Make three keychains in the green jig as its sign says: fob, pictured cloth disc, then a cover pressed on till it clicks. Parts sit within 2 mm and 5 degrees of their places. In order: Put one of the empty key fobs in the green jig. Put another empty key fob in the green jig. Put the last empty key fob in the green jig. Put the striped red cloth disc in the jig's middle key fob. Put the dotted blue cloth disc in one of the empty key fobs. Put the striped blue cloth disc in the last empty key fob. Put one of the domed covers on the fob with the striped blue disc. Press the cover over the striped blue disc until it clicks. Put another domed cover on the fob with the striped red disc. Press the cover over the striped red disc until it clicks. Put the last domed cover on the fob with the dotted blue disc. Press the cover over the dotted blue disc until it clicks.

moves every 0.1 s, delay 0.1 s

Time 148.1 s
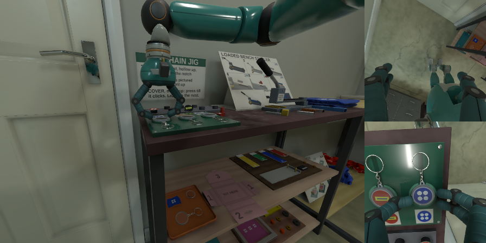C515 R486517334497600500407497463041t500470630i512528631m488528631e561459344 L412455233501600500570499571126t500575645i512426647m488426647e398421163 E454515

R486495494496500509500
R490499496497500507500
R495503498
R498504499
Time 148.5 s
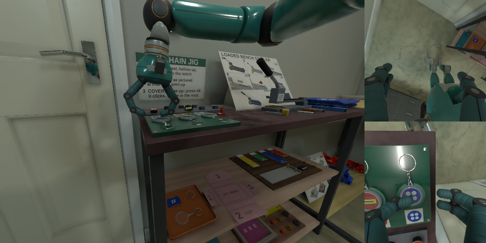C515 R481516331487599496408486463041t500470630i512528631m488528631e562459344 L412455233501600500570499571126t500575645i512426647m488426647e398421163 E454515

R499504499
R499505499t500501500
R500506499
R500507500499500501500
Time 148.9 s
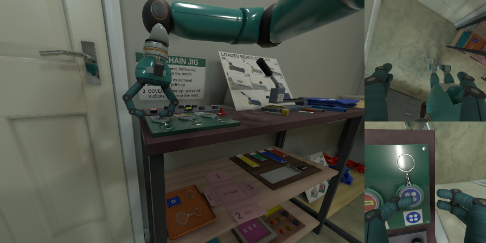C515 R480517331487599496408487463040t500471628i512528631m488528631e562460344 L412455233501600500570499571126t500575645i512426647m488426647e398421163 E454515

R500508500
R500508500t500498503
R500509499t500497504
R500511499t500496505
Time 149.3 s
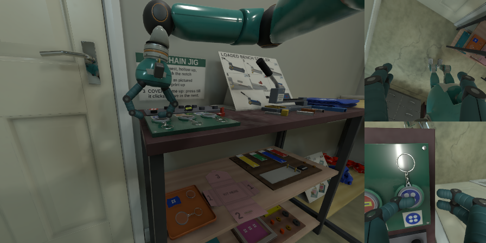C515 R480518332486599496408486463038t500473626i512528631m488528631e562460344 L412455233501600501570499571126t500575645i512426647m488426647e398421164 E454515

hold
R500512499t500495506
Rt500494507
hold
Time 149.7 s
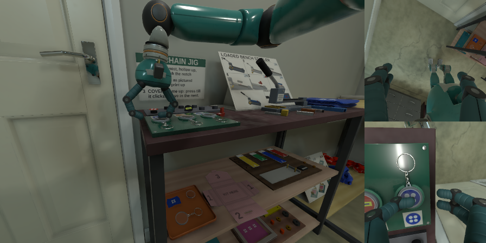C515 R480518332487599497408487463037t500473626i512528631m488528631e562460345 L412455233501600501570499571126t500575645i512426647m488426647e398421164 E454515

Rt500493508
Rt500492509
Rt500491509
hold
